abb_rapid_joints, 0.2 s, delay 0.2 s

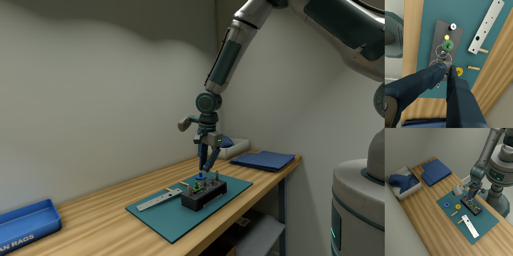R joints -3 32 115 -8 22 109, 566 15 131, 19 -4 -98, 97 -16 20, 8. Torso joints 282. Base. Camera 178 582 370, 60 -79 -13, -80 -59 -8
MoveAbsJ [-2.9,32.3,115.0,-7.6,21.6,109.3], vmax, fine, tool0;
g_MoveTo 7.7;
Set_torso [281.5];
Set_base [0.0,0.0,0.0];

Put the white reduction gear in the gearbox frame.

MoveAbsJ [-5.8,33.3,115.8,-8.8,19.8,113.3], vmax, fine, tool0;
g_MoveTo 0.3;
Set_base [-0.1,0.1,0.0];
